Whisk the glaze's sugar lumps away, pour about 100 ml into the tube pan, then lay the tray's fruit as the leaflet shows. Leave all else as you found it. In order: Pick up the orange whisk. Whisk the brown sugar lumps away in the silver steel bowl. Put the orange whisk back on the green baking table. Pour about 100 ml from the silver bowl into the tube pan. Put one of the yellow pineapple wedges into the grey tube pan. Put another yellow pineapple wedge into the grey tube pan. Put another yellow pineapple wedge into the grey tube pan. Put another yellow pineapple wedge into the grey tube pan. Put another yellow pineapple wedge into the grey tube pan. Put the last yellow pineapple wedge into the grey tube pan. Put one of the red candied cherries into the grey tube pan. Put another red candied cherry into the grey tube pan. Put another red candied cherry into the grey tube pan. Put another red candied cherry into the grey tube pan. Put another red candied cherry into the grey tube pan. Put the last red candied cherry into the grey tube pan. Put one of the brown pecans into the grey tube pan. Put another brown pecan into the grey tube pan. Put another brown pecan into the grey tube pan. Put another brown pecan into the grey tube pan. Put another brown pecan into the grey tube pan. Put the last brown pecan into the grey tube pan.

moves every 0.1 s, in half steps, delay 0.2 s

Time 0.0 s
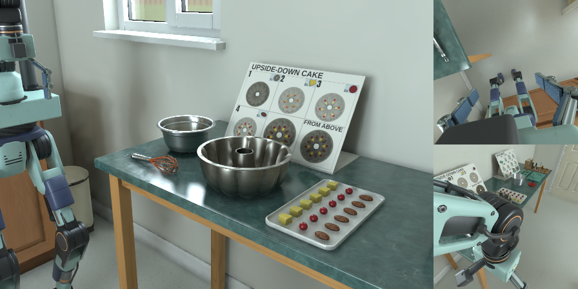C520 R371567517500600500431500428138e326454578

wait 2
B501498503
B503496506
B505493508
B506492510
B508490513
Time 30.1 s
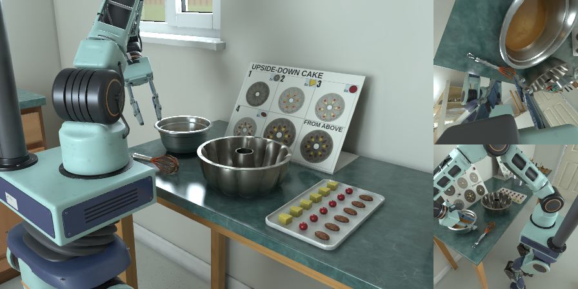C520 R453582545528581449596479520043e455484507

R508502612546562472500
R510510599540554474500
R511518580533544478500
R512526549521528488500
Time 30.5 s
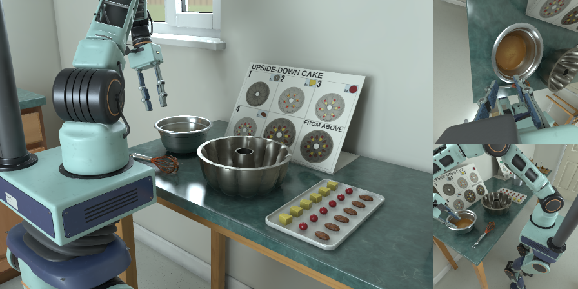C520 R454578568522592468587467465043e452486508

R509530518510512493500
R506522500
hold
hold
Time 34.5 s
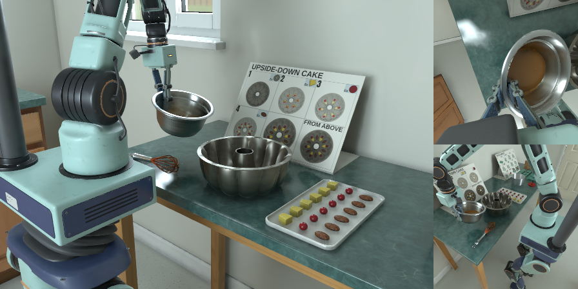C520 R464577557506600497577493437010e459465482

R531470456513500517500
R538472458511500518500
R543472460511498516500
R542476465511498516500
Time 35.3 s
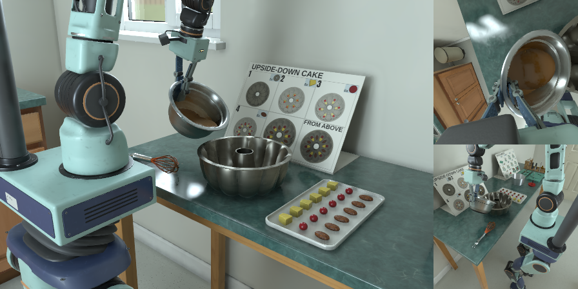C520 R478565538478596519574529440010e458456456

R503496497
hold
hold
hold
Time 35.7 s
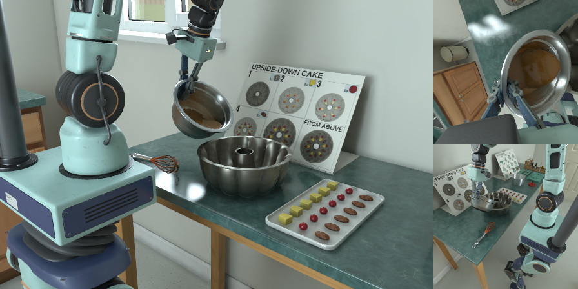C520 R481564536475594521573533440010e459456455

hold
hold
hold
R500498500499500496500
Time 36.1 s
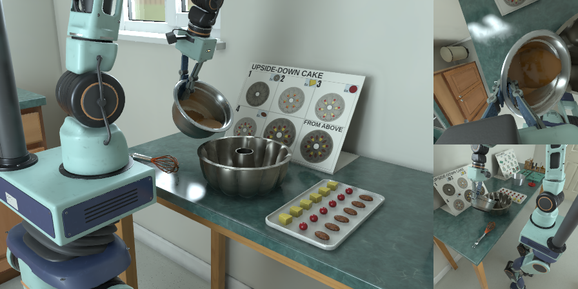C520 R481564536475594521573533440010e459456455

hold
hold
R500494494501500504500
R501490489502498508500
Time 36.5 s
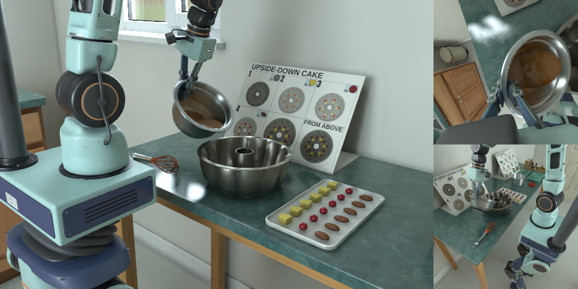C520 R481564536476595521574532440010e458456454

R505488488505498509500
R508486491507500508500
R510486491507500510500
R510484491507500510500
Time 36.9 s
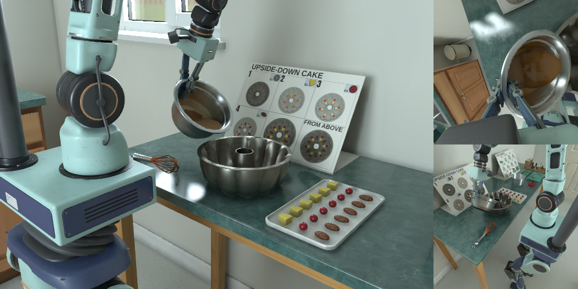C520 R481563534471593523572538442010e459456454

R510486493507500508500
R508488493506500505500
R507490494506500505500
R507490494504500505500
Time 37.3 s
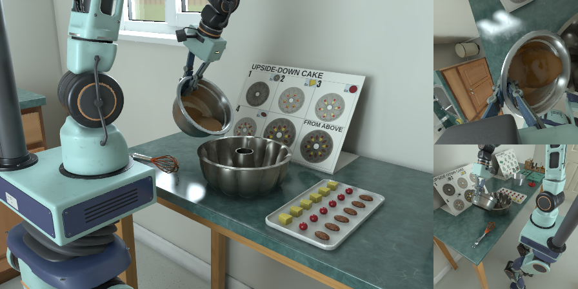C520 R483560533463588529568547444010e460456453

R508490493504500505500
R507490494504500505500
R506490492506500505500
R508490491506500507500
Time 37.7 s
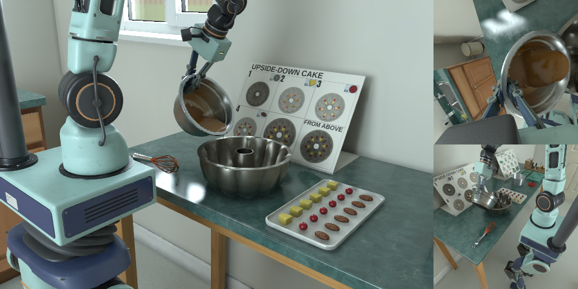C520 R485558532459585533566553447010e461456452

R508490493504500507500
R508490493504500505500
R508490493504500505500
R508492491506500505500
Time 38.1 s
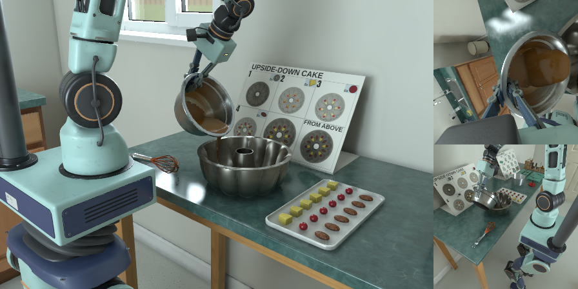C520 R486557530454581537563559449010e463456452

R508492493506500507500
R506490492504500507500
hold
hold
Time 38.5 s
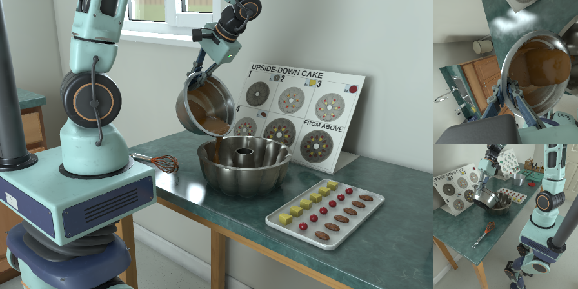C520 R488555529450577540560564452010e465457451

R500498500
hold
hold
hold
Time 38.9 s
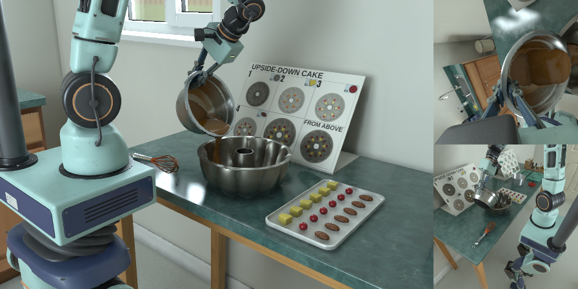C520 R488555528449576541559565452010e466457451

hold
hold
hold
R500498500500500500500
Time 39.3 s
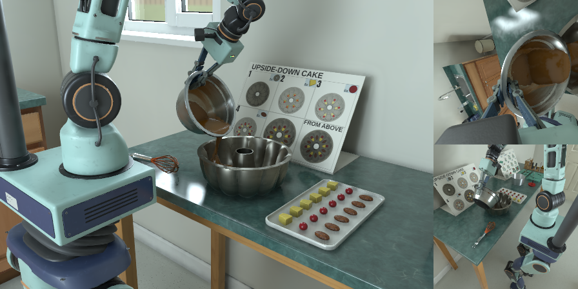C520 R488555528449576541559565452010e466457451

hold
hold
hold
hold
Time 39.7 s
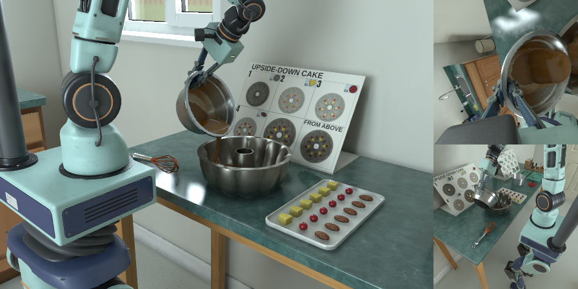C520 R488555528449576541559565452010e466457451

hold
hold
hold
hold
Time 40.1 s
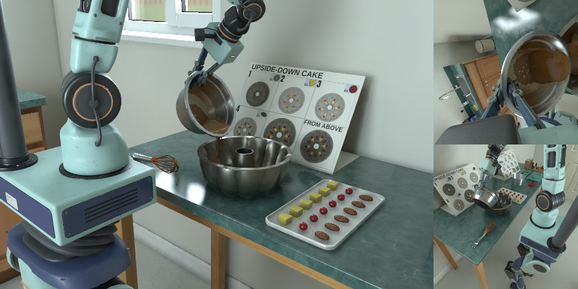C520 R488555528449576541559565452010e466457451

hold
hold
hold
hold
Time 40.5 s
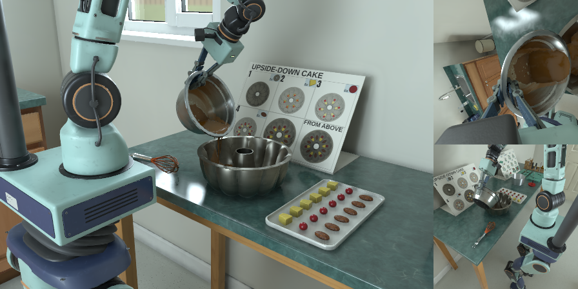C520 R488555528449576541559565452010e466457451

hold
hold
hold
hold
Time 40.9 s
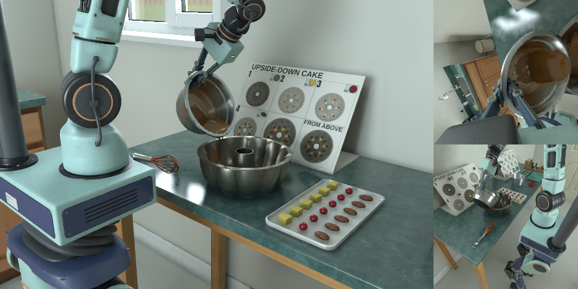C520 R488555528449576541559565452010e466457451

hold
hold
hold
hold
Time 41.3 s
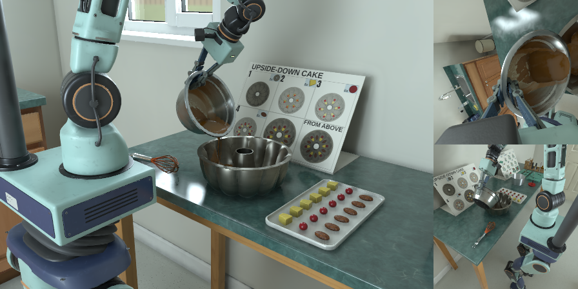C520 R488555528449576541559565452010e466457451

hold
hold
hold
hold
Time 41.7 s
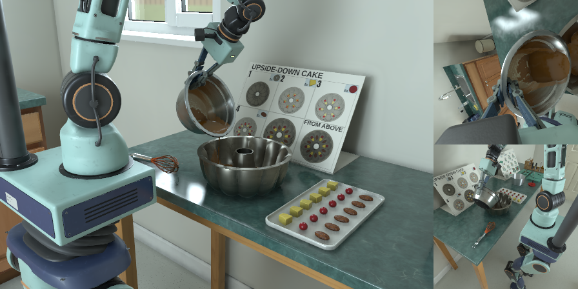C520 R488555528449576541559565452010e466457451

hold
hold
hold
hold
